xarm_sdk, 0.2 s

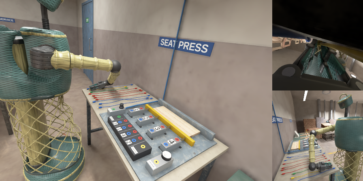R 358 291 29, -94 -23 -27, 24 -97 0, 14. Base. Camera 367 -1215 649, 31 87 -38, 95 -29 12
arm.set_servo_cartesian([358.4, 291.3, 28.9, 179.8, 74.6, 13.5])
arm.set_gripper_position(106)
base.move(0.0, 0.0, 0.0)

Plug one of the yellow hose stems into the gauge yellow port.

arm.set_servo_cartesian([360.5, 291.0, 41.7, 178.5, 73.7, 12.3])
arm.set_gripper_position(2)
base.move(0.1, 0.0, 0.0)
